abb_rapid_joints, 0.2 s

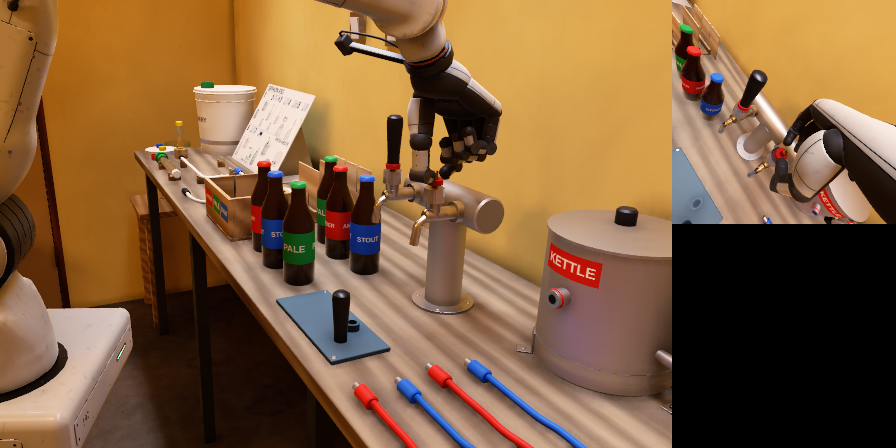R joints -8 14 89 12 58 -67, 666 178 241, 0 -1 -100, 70 72 -1, 14, tips 24 42 155, 25 91 156, 9 62 105, -14 57 94, -30 55 84. Torso joints 412. Base. Camera 449 -704 467, 7 95 -31, 100 -6 1
MoveAbsJ [-7.6,13.7,89.1,12.4,58.4,-67.0], vmax, fine, tool0;
g_MoveTo 13.6;
Set_thumb [24.1,41.6,154.6];
Set_index [24.7,91.3,156.4];
Set_middle [8.9,61.7,105.3];
Set_ring [-14.1,56.8,93.6];
Set_little [-30.3,55.3,84.2];
Set_torso [412.0];
Set_base [0.0,0.0,0.0];

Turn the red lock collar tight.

MoveAbsJ [-5.2,19.7,81.1,14.5,73.6,-91.1], vmax, fine, tool0;
g_MoveTo 13.8;
Set_thumb [24.0,40.8,154.6];
Set_index [24.7,91.0,156.3];
Set_middle [8.8,62.0,105.0];
Set_ring [-13.9,57.5,93.8];
Set_little [-30.0,55.6,84.0];
Set_base [-0.1,0.0,0.0];
